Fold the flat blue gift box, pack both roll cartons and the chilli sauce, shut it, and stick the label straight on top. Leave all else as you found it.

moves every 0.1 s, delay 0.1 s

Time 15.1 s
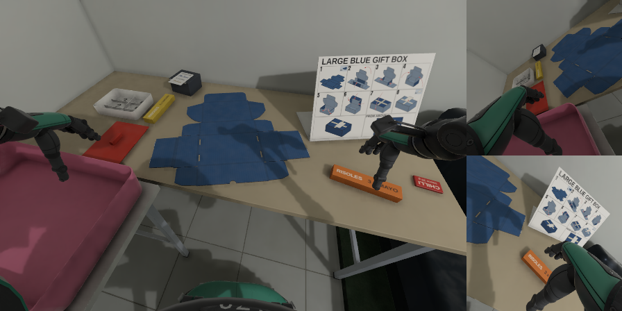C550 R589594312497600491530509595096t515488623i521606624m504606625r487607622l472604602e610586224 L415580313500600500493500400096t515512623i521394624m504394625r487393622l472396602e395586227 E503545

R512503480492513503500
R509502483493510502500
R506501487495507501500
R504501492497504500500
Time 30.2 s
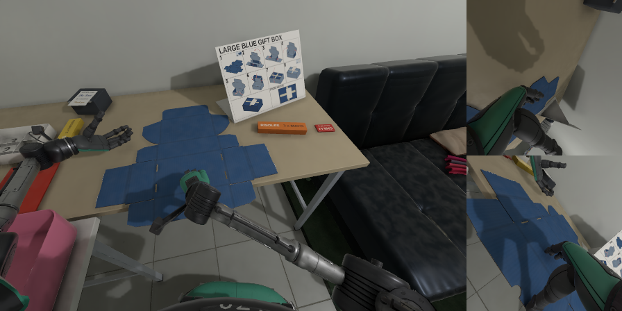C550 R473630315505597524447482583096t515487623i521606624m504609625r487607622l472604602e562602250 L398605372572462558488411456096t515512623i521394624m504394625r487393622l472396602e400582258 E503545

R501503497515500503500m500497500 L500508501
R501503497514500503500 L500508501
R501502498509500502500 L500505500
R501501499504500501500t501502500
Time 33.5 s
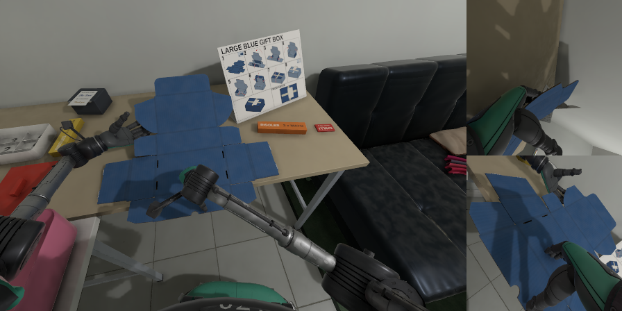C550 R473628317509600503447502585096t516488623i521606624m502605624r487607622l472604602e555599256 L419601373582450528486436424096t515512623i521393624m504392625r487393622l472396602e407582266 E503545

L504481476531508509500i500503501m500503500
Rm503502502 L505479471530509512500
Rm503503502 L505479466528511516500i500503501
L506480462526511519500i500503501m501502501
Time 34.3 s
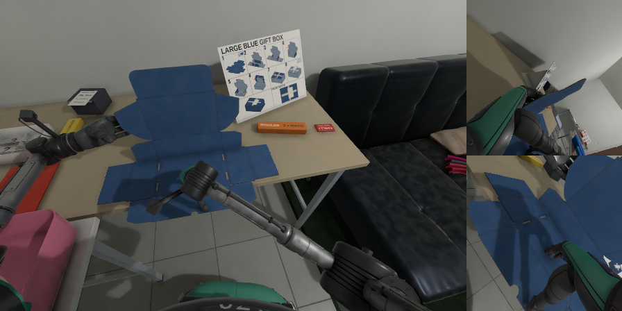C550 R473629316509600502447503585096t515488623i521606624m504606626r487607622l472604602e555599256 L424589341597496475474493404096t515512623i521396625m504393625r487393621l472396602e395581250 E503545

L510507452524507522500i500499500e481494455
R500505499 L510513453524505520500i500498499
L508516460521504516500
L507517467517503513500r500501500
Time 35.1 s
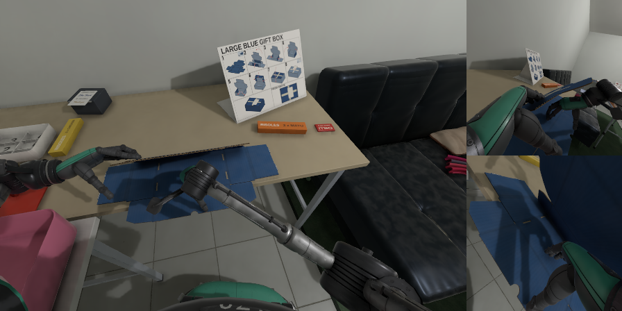C550 R473629316509600502446503584096t515488623i521606624m504607626r487607622l472604602e555599256 L430603312584549479462528412096t515512623i521398626m504395625r487393621l472396602e391581220 E503545

Rm502501500 L501507492504501503500
L500502498500501500500
L499496507496500497500i500495499e495496508
L497490515492500494500i500495498
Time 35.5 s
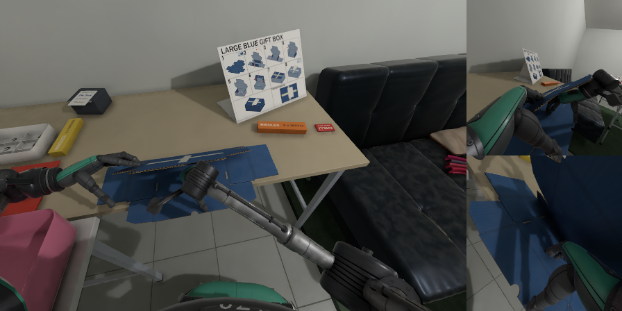C550 R473629316509600502446503584096t515488623i521606624m504607625r487607622l472604602e555599256 L430604311584550480461530413096t515512623i521397625m504395625r487393622l472396602e391581218 E503545

Rm502500500 L493481530484499488500i500496499m499500501
L489474543477499483500i500499500m500499500
L484478550474497480500
Rm501499501 L481488550475495480500
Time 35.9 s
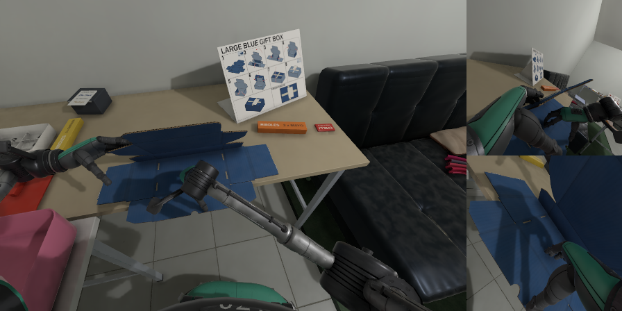C550 R473629316509600502446503584096t515488623i521606624m504607625r487607622l472604602e555599256 L426594326593524471467511406096t515512623i521393624m504394626r488394622l472396602e390579236 E503545

Rm501499501 L478499550476490485500
L477507550478486494500
L477516545482483507500r500499500
Rm501499501 L479521537486481519500
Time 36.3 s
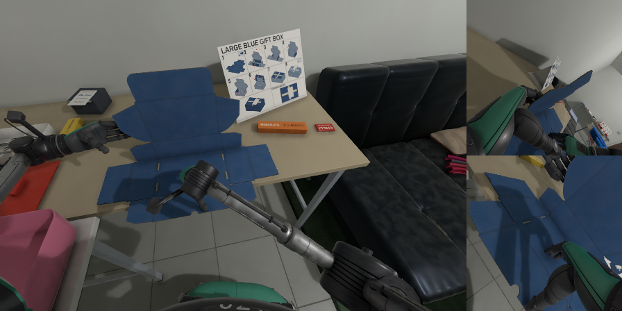C550 R473629316509600502446503584096t515488623i521606624m504607625r487607622l472604602e555599256 L418595346598507483484485402096t515512623i521394624m504394625r487394622l472396602e393578252 E503545

L485523526487481525500
Rm501499501 L494524516485483526500
L504524504482485525500e477471483
L512523495479486524500
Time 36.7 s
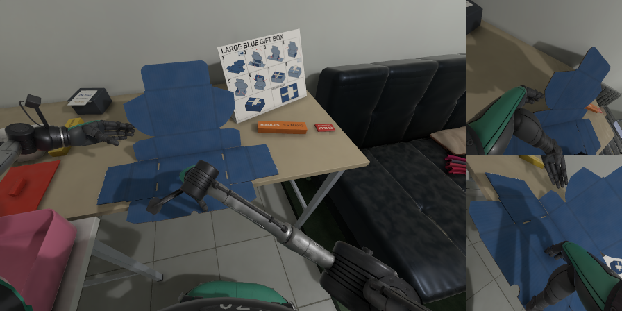C550 R473629316509600502446503584096t515488623i521606624m504607625r487607622l472604602e555599256 L414606354592539501516463408096t515512623i521394624m504394625r488393622l472396602e386570248 E503545

Rm501498501 L517523490478486523500
L516522490479487521500
L509513494487491513500
L503505498
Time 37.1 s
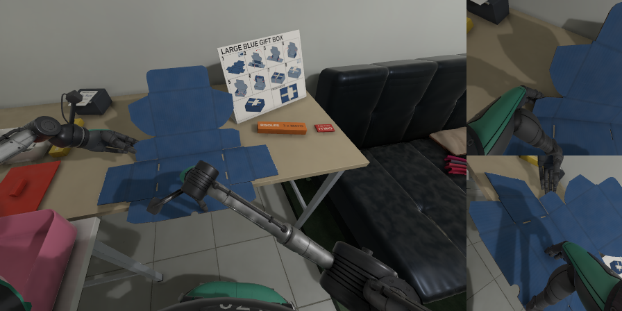C550 R473629316509600502446503584096t515488623i521606624m504607625r487607622l472604602e555599256 L419615351578563502543449425096t515512623i521394624m504394625r488393622l472396602e381560247 E503545

hold
hold
L498502489501502499500
L497503477502504499500i500501500
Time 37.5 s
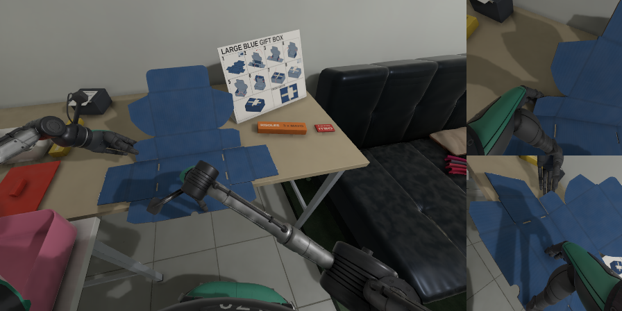C550 R473629316509600502446503584096t515488623i521606624m504607625r487607622l472604602e555599256 L419616349578563502543449425096t515512623i522393624m504394625r488393622l472396602e380558246 E503545

Rm501498501 L500503470504505498500
L506498470507505496500
L515495473511506494500
L524492479513507494500i499497499
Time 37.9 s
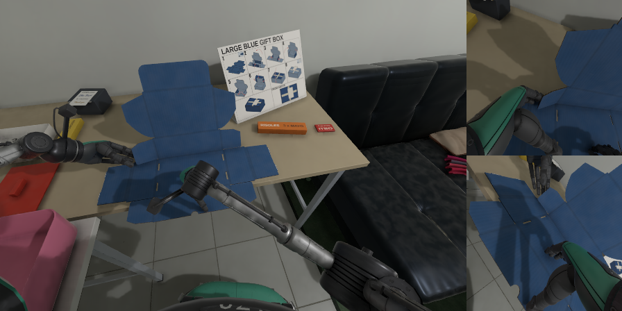C550 R473629316509600502446503584096t515488623i521606624m504607625r487607622l472604602e556599256 L421615337581559502535456417096t515512623i521398625m504394625r488393622l472396602e375545238 E503545

L530491492514507494500i500496498
Rm502497501 L534492505512506494500i500495498
L534497516508504495500
L531501521i501496499
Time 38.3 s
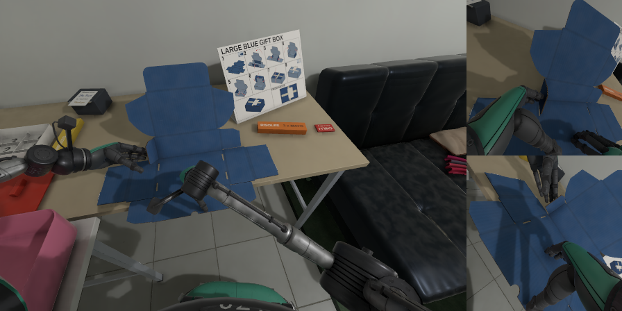C550 R473629316509600502446503584096t515488623i521606624m504607625r487607622l472604602e555599256 L434613337585553504525468409096t515512623i520396625m504394625r488393622l472396602e376549238 E503545

L520502516501501499500
L509501507i502496499
hold
Li501500500
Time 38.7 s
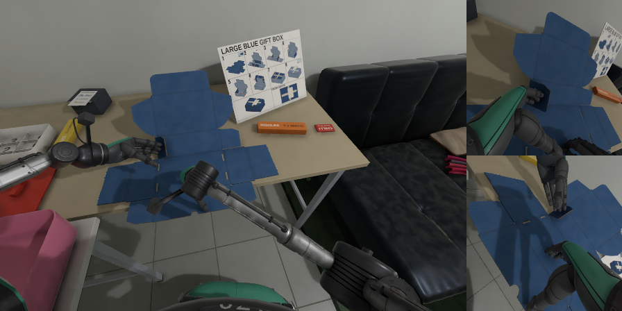C550 R473629316509600502446503584096t515488623i521606624m504607625r487607622l472604602e555599256 L440613341585552504524468408096t515512623i521392623m504394625r488393622l472396602e378556240 E503545

L499498498500502501500t500497501i500504501m500503500r500503500l500502501
L499485490502513506500t500492502i500509502m500508500r500509500l500506503
L499470481503524511500t500496501i500504501m500501500r500506500l500504502
Rm501497501 L500463478504530513500t500483504i500507502m500505501r500506499l500504502
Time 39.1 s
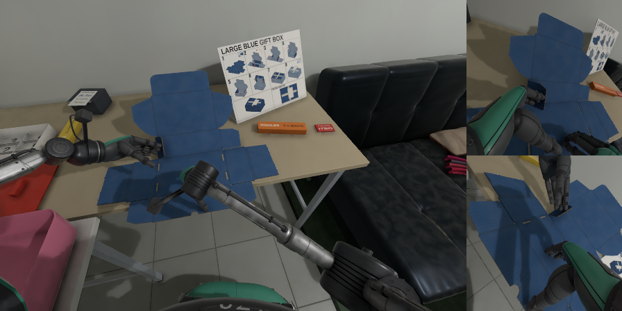C550 R473629316509600502446503584096t515488623i521606624m504607625r487607622l472604602e556599256 L439607337581558492511472405090t515506625i521403627m504399625r488400622l472400605e377551239 E503545

R501504499498500499500 L501466479505532513500t501470503i499512502m500508501r500503499l500503502
R500498499498501499500 L504477487509531512500t501459500i499518502m500513500
R501492498500503500500m501496501 L506490497513530511500t501467498r500501500e507519514
R506485491508506506500 L509499504515529511500t499523496i501488496m500498499l501500500
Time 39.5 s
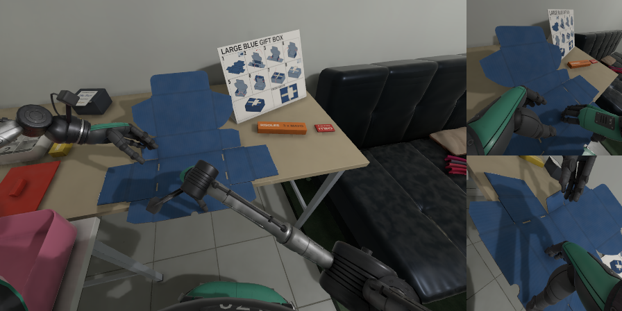C550 R473627316509600501448504585096t515488623i521606624m505604626r487607622l472604602e555599256 L440598330560574469473482405040t516469626i520419629m504410626r488403621l472403606e377552242 E503545

R513483481517509513500m499501500 L511503507517529510500t499533498i501484497
R518486473523511517500m499503499 L513505506518528510500i501486497
R519492472526511519500 L513506506518528509500t500500498i500509499m500510500r500512500l500511503
R515505477528510516500e536506450 L511506506518527509500t500497499i500506499m500506500r500507500l500506502
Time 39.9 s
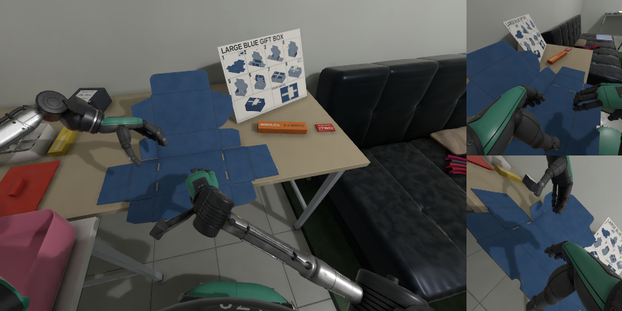C550 R479622308490595530464468588096t515488623i521606624m504606625r487607622l472604602e570604240 L444601333535589470438498421078t515500625i521406626m504406625r488405621l473405607e383562250 E503545

R509518484529508513500e524503457 L510506507517526509500t500502500i500499500m500499500r500499500l500499500
R501519502525506509500e508502476 L510507507517526509500t500508500i500492500m500492500r500492500l500495498
R496513519519503506500 L511508506517527509500
R496505521511502504500 L511510506518528510500l500498499
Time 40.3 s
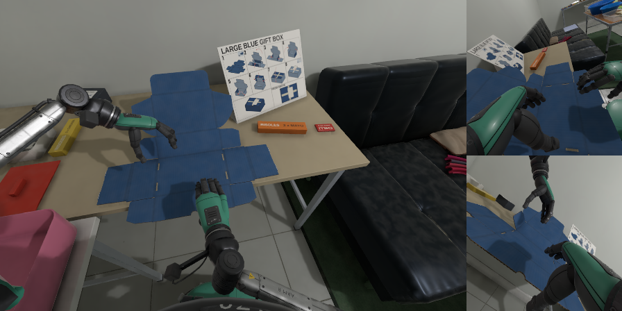C550 R480627310482577561478436574096t515488623i521606624m504606625r487607622l472604602e574605230 L447604336514598484413504451082t515502625i521405626m504405625r488404622l473406607e388566257 E503545

R499503510 L510516506518527509500l500497499
R500500502 L508532503512519507500
L504548501506509504500l500499500
L501553499502503501500
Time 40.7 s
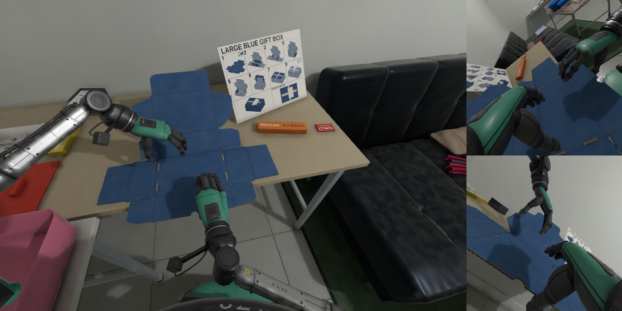C550 R480628312481574564480433572096t515488623i521606624m504606625r487607622l472604602e573606230 L450617339501600499403501477083t515503624i521405626m504404625r488403621l472403606e393571260 E503545

L500546500
L500531500501500500500
L500518499
L500508499
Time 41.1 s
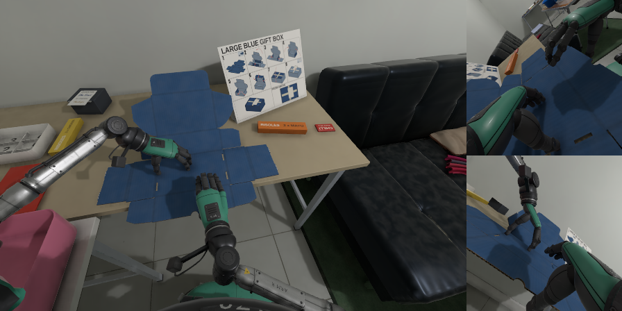C550 R480627312481575564480433572096t515488623i521606624m504606625r487607622l472604602e573606230 L450630339501600501402501478083t515503624i521405626m505404625r488403621l472403606e395576259 E503545

hold
Lt500499500
Lm500499501
R499499502
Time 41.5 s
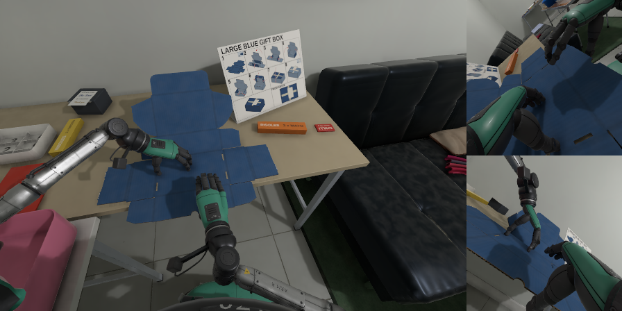C550 R480628312481574564479433572096t515488623i521606624m504606625r487607622l472604602e573606230 L450630339501600501403501478084t515503624i521405626m504405625r488403621l472403606e395576259 E503545

R498488508499500499500 L499506499t500498500m499499501
R497476516498501499500 L500507499
R496467520497501499500
R495463521495500499500e490497521
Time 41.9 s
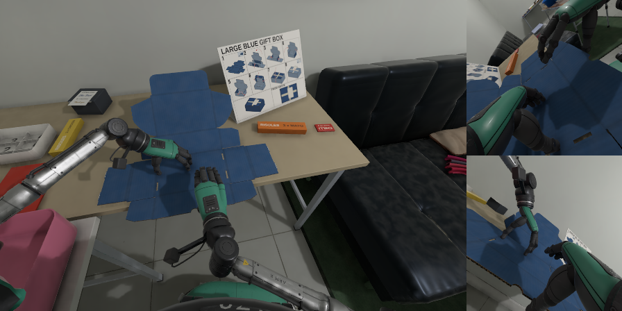C550 R479620317483576562479436574096t514481620i521606624m504606625r487607622l472604602e571606234 L450630339501600502403502478084t514503624i521405626m503404625r488403621l472403606e395576259 E503545

R494465525495500498500t502508503e488496526
R493470530t502509503e486495527 Lt501498501
R493477534503500501500t502510504 Lm502499501
R493484537508500503500t503511504 Lt501497501
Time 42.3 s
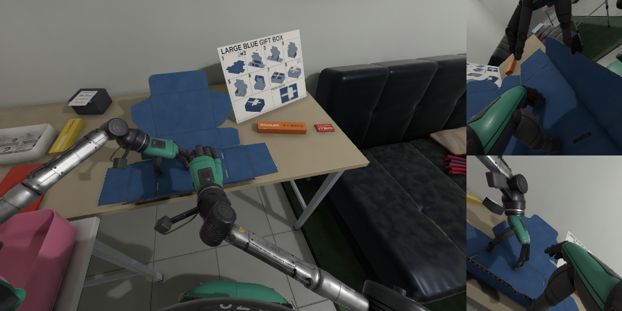C550 R477608328483578560478438575096t514484621i521606624m504606625r487607622l472604602e566604244 L450630339501600502403501477083t515503624i521405626m503404625r488403621l472403606e395576259 E503545

R493495539512500504500 L499508498
R493505537513500504500t502511503
R495507525510500503500 Lm502499501
R498504511
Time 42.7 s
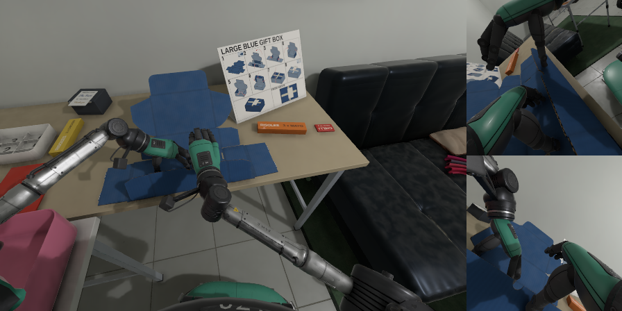C550 R474607341480568571481426565096t516489623i521606624m504606625r487607622l472604602e562603248 L450630340501600502403501477083t515503625i521405626m503404625r488403621l472403606e395576259 E503545

Rt501507502
R500501502 Lm502499500
Rt500505501
Rt500504501 L500508498
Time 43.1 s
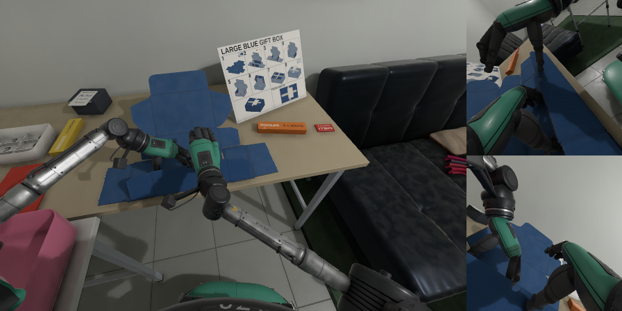C550 R474607342480567572482426564096t516490624i521606624m504606625r487607622l472604602e562603248 L450630340501600502403501477083t515502625i521405626m504403625r488403621l472403606e395576259 E503545

R500500500 L501507497
R503498487494499498500e508500499 L510501489501500500500
R508496469486498496500t499503500e515501495 L523494478504498502500
R513502458485498495500e520503486 L536493467508497503500m501500501
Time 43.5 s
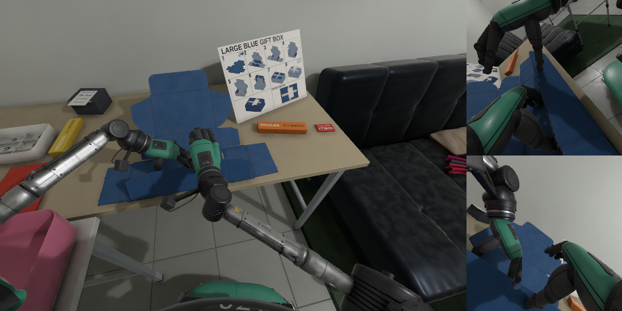C550 R476606335481573565479432570096t516494624i521606624m504606625r487607622l472604602e566603246 L454630335499600504403500476082t515501625i521405626m505403625r488403621l472403606e394575256 E503545

R518512455489499497500t499499499e522504477 L543496462510497503500t501500500m499501501
R530517459494499499500t499498499e534501470 L534499461507498502500t500501500m499501500
R543517464496499501500t499495499e548496466 L518499465
R551516467497499503500e555489464 L508499470500501500500
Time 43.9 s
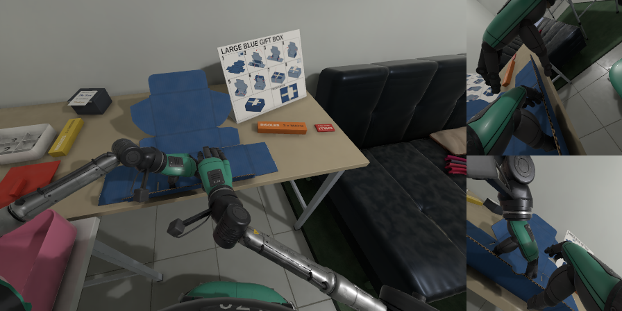C550 R488612319481580557477440577096t515491623i521606624m504606625r487607622l472604602e579603236 L467629321496599514404499473082t515501625i521405626m505404626r488403621l472403606e389574249 E503545

R551516468497500503500e555482464 L505500475t500501500
R536510477498500502500t500499500e538484475 L500500486499501499500i500499500
R517505490 L495500500498501499500t500499500
R510502506 L483500519496501499500t500494501i500503500m500502500
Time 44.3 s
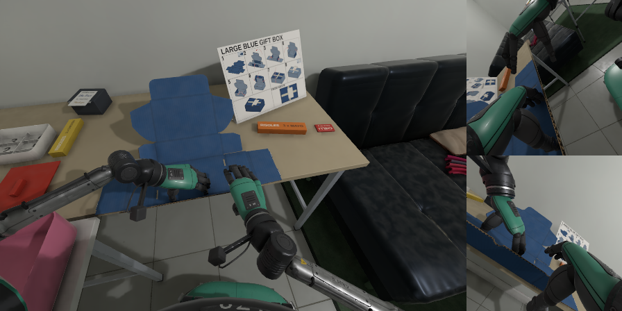C550 R502616310478580555478441578096t515488623i521606624m504606625r487607622l472604602e594598226 L467629315496599513403500475083t515502625i521404626m505404625r488403621l472403606e386572246 E503545

R514501518 L471499535493501498500t500489501i500506501m500503500
R519500525 L464499543492502497500t500502500i500500499m499500500
R520500525 L465499542492502497500t500505499i500497500
R514500517 L476504528495501498500i500496499
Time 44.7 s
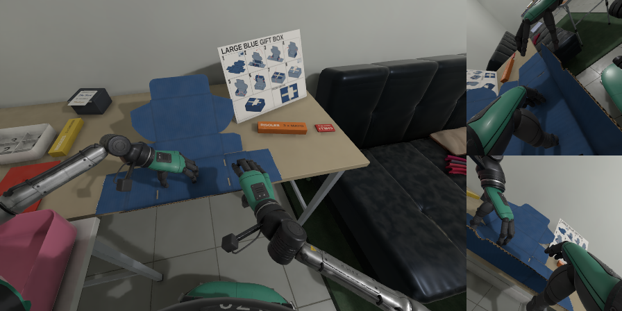C550 R509617319478581555478441578096t515488623i521606624m504606625r487607622l472604602e599595229 L455629329500600503403501477079t515499625i521406625m504405625r488403621l472403606e390573253 E503545

L489509512498500499500m500499500
L497509502
hold
R500500500 L500504499
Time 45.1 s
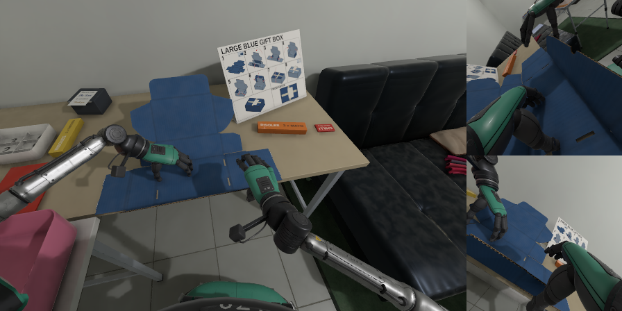C550 R510616321478581555478441578096t515488623i521606624m504606625r487607622l472604602e599594230 L452630333501600501403501477083t515502625i521404625m504404625r488403621l472403606e392574255 E503545

hold
hold
hold
hold
R509498511t500507501i500498500m500497500r500498500l500499501 L500507499
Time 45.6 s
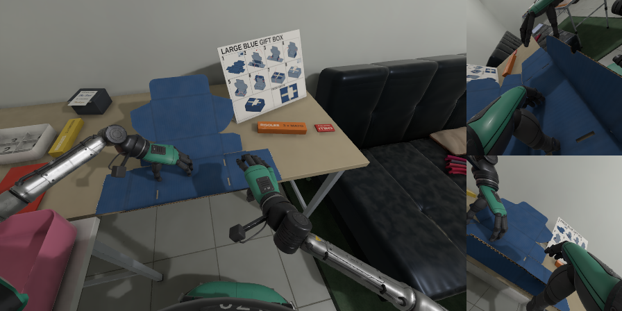C550 R510617321478581555478441578096t515488623i521606624m504606625r487607622l472604602e599594230 L452630333501600501403501477083t515502625i521404625m504404625r488403621l472403606e392574255 E503545

R515496523t500513501i500493501m500492500r500492500l500495503e510490513 L500509499
R507492530t500516501i500488501m500487500r500488500l500492504e503493522 Lm500499500
R490489531t500514500i500486500m500487500r500488500l500492504 L499509499
R476487525t500499500i500487500m500488500r500488500l501492504
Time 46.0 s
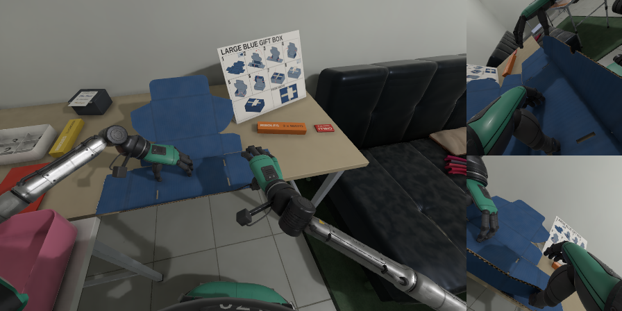C550 R512614331478581555478441578077t515502624i521594625m504594625r488595622l472597606e599593238 L452631334501600501403501477084t515504624i521404625m504405625r488403621l472403606e392575255 E503545

R467487516500499500500t500505500i500500501m500501500r500496500l501496502
R463491504t501516500i500498501m500501500 Lt499498500m500498501
R462494495t503531498i500493501m500499500
R464499486t504541493i499481499m500490499r500497500l500497501e474512503 Lt499498500m500497501
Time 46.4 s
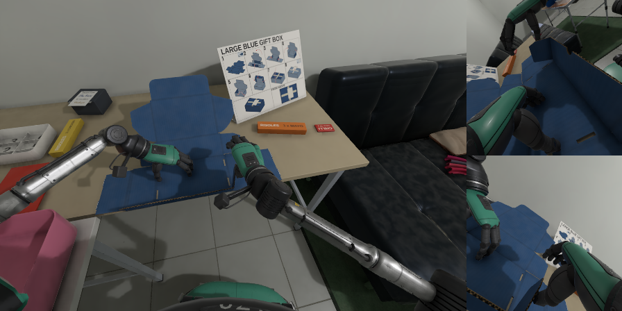C550 R498610334478581555478441578060t514515624i521588626m504592625r487591622l473593608e587597245 L452631333501600501403501477084t516503624i521404625m504405625r488403621l472403606e392575255 E503545

R467503481i500481498m500487499r500495500l500495501e477511498 Lt499497500
R477506482t501477502i500504499m500497500l499497501e484509494
R486506487t500460505l500498500 Lm499497501
R493504493t499454503
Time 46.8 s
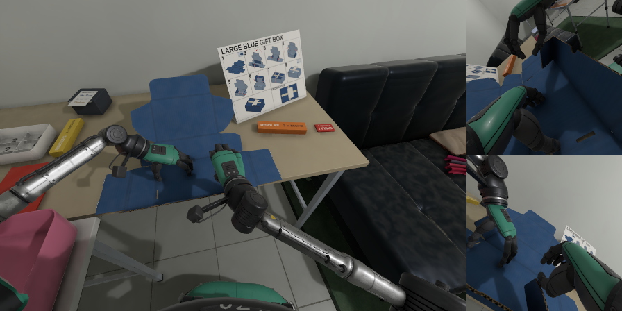C550 R488611327478581555478441578050t515518625i521581625m504584625r488586622l472589609e581601243 L452631333501600502403501477084t516503624i521404625m504404625r488403621l472403606e392574255 E503545

Rt500471497 Lt498497501
hold
Rt500493498
Rt500500499 Lm499497501
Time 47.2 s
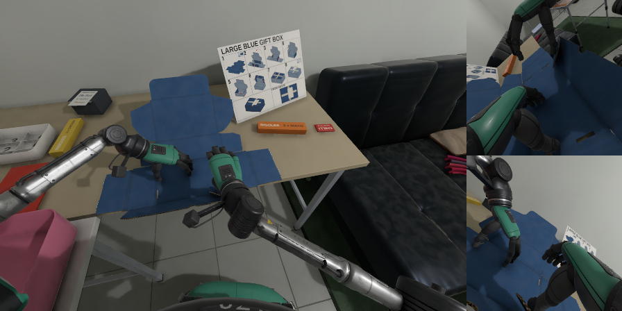C550 R488612326477581555478441578079t515492622i521586625m504586625r488586622l473588609e580601243 L452631333501600501403501477083t515503624i521404625m504404625r488403621l472403606e392574255 E503545

Rt500502500
Rt500505501
R500501502t500507501
Rt501510501
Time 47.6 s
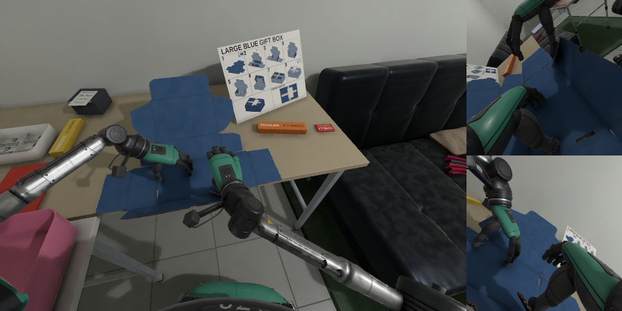C550 R488612326477581554478441578073t515497623i521586625m504586625r488586622l473588609e580601243 L452631333501600502403501477083t515503624i521404625m504404625r488403621l472403606e392574255 E503545

Rt501510500
hold
Rt500505500
hold
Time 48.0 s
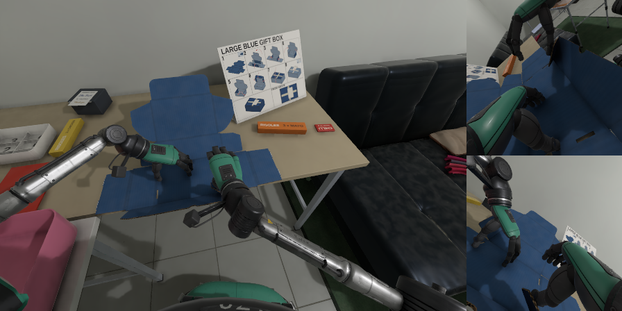C550 R488612326477581555478441578063t515507623i521586625m504586625r488586622l473588609e580601243 L452630333501600502403501477083t515503624i521404625m504404625r488403621l472403606e392574255 E503545

Rt500503500
hold
Rt501502500
R505499506496500502500t500501501
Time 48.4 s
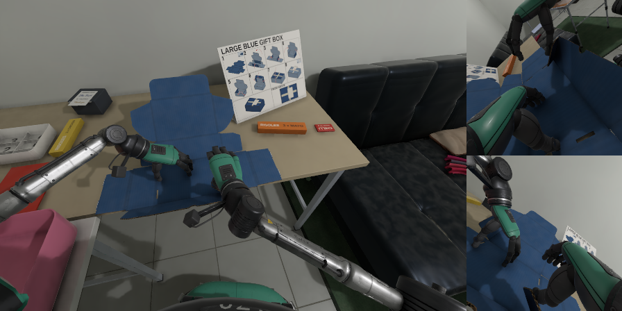C550 R488612326477581555478441578060t515510623i521586625m504586625r488586622l473588609e580601243 L452630333501600501403501477083t515503624i521404625m504404625r488403621l472403606e392574255 E503545

R518494517484501508500 Lt498497500
R530489528475501512500t500499501
R535486532471500514500t500498500e525475530 Lm500497501
R535487532470500514500t500498500e524472531
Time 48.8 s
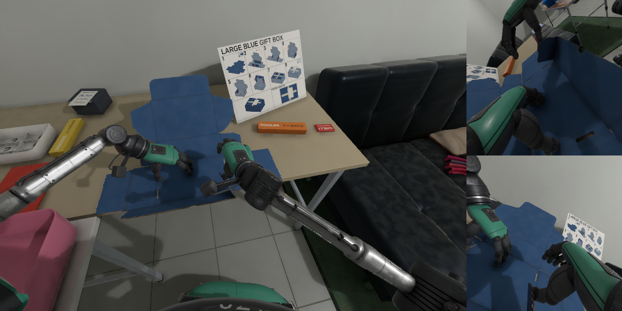C550 R498608334466589530485464592061t515510624i521586625m504586625r488586622l473588609e587595251 L452631333501600502403502477083t515502624i521404625m504404625r488403621l472403606e392574255 E503545

R535487531469500514500t500498500
R533490533469501514500
R529497537470504514500
R523506541471507513500
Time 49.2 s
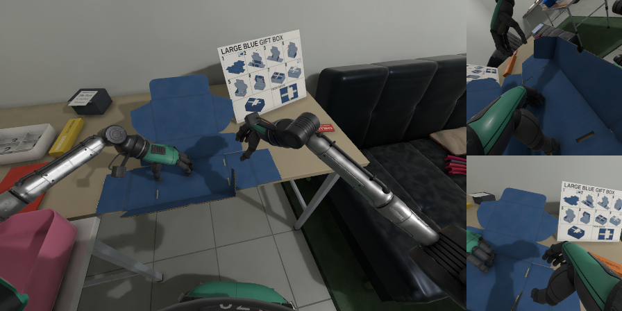C550 R511604346448585493491503600062t515508624i521586625m504586625r488586622l473588609e591585262 L452630333501600502403502477083t515503624i521404625m504404626r488403621l472403606e392574255 E503545

R515516545473510511500 Lt498497501
R509522546475512509500
R506525543478513507500 Lm499496500
R504525538480512505500
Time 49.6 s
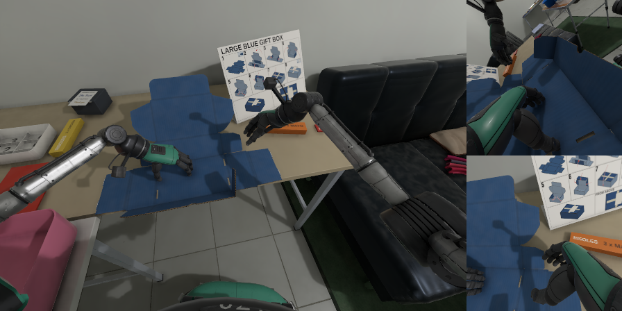C550 R515611364433569473502538592062t515508624i521586625m504586625r488586622l473588609e579579275 L452630333501600502403502477083t515502625i521404625m504404626r488403621l472403606e392574255 E503545

R492526525486509503500
R480524510492506501500 Lt498497500
R478516495
R484505484500501500500
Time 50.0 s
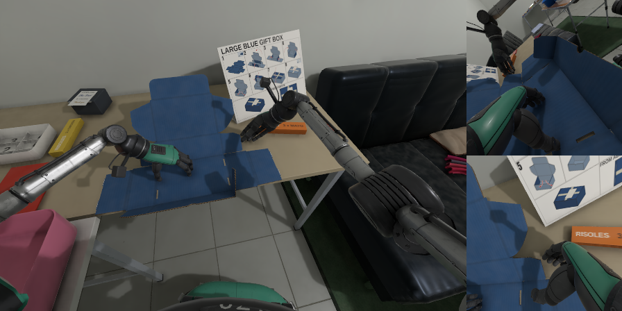C550 R509619369428562469508552585062t515508624i521586625m504586625r488586622l473588609e568575281 L452630333501600501403501477083t515502625i521404625m504404625r488403621l472403606e392574255 E503545

R495500476502499501500
R504499472503498503500
R505497470505497506500
R500494470507496508500i500498500e526518471
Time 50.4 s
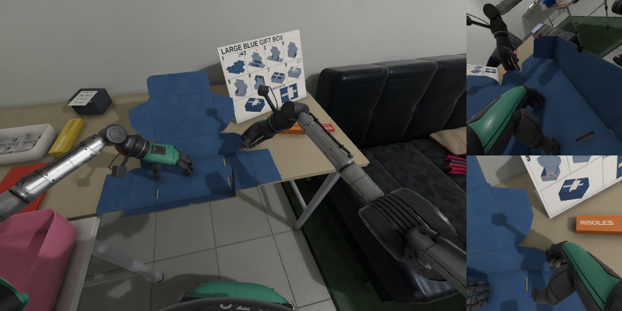C550 R509618358427561471504547588063t515508624i521587625m504586625r488586622l473588609e577584271 L452631333501600501403501477083t515502624i521404625m504404625r488403621l472403606e392574255 E503545

R487490474509493511500
R474489480510492512500
R465492491509493511500i501497500
R461495501506495507500
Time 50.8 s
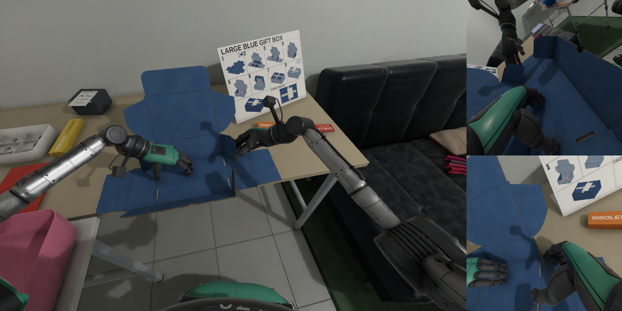C550 R500614349421554471490534593063t515508624i520586625m504586625r488586622l473588609e579590264 L452631333501600501403501477083t515502624i521404625m504404625r488403621l472403606e392574255 E503545

R465500507503497504500
R474502508
R500500507499501499500
R526494507497502497500 L500508499m499496501
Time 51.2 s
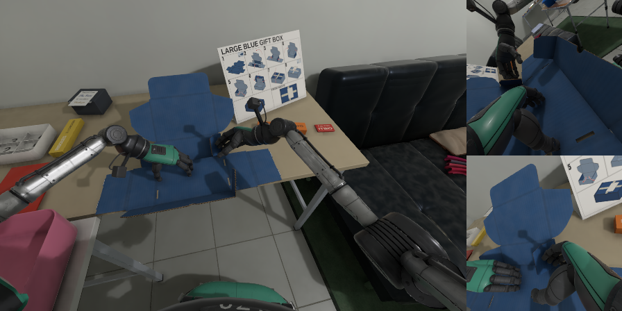C550 R491614351420552471486532594062t515508624i521584625m504586625r488586622l473588609e573590267 L452631333501600501403501477083t515502624i521404625m504404625r488403621l472403606e392574255 E503545

R541493512494504494500i500501501 L500499499
R538493517492506492500 L500488499m500497501
R523495514494505493500i500501500 L500486500t500499500
Lt501502500m501503500
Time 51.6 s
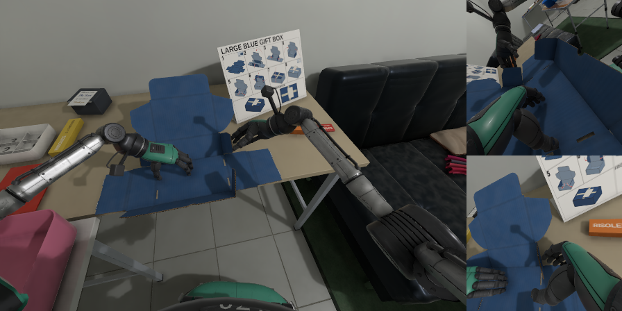C550 R505611356423557471496541591062t515508624i521585626m504586625r488586622l473588609e578585269 L452627332501600501403501477082t513500625i521404625m504400626r488403621l472403606e391573254 E503545

Lm500503499
R500500499 Lt501502500m500503499
hold
hold
